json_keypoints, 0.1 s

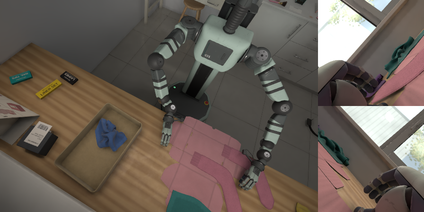R 654 -23 763, 68 20 -70, 68 18 71, 25, tips 13 22 104, 17 59 106, 3 60 105, -11 60 103. L 655 433 765, 70 -17 -70, -67 18 -72, 28, tips 12 -19 104, 18 -60 105, 3 -60 105, -10 -60 102. Base. Camera 915 -48 1664, -44 -11 -89, -45 88 11
{"right": {"points": [571.8, -47.2, 847.6, 638.2, -27.3, 747.1, 668.8, -19.1, 779.1], "thumb": [12.5, 21.7, 104.4], "index": [17.4, 59.0, 105.5], "middle": [3.3, 59.6, 105.1], "ring": [-10.8, 60.3, 102.6]}, "left": {"points": [571.2, 452.8, 848.8, 638.6, 437.1, 747.8, 671.1, 428.5, 782.4], "thumb": [12.1, -18.8, 104.0], "index": [17.7, -59.7, 105.4], "middle": [3.5, -59.6, 105.3], "ring": [-10.4, -60.1, 102.2]}, "base": [0.0, 0.0, 0.000]}

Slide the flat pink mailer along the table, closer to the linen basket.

{"right": {"points": [560.0, -47.3, 843.9, 622.2, -28.6, 739.2, 660.6, -18.2, 778.9], "thumb": [12.6, 10.0, 105.2], "index": [17.4, 59.2, 105.6], "middle": [3.3, 58.8, 105.1], "ring": [-10.8, 60.2, 102.6]}, "left": {"points": [562.3, 439.1, 845.4, 626.1, 424.0, 741.0, 664.6, 413.8, 781.4], "thumb": [13.5, -11.1, 104.4], "index": [17.7, -59.5, 105.4], "middle": [3.5, -59.1, 105.4], "ring": [-10.4, -59.6, 102.2]}, "base": [0.0, -0.1, 0.000]}
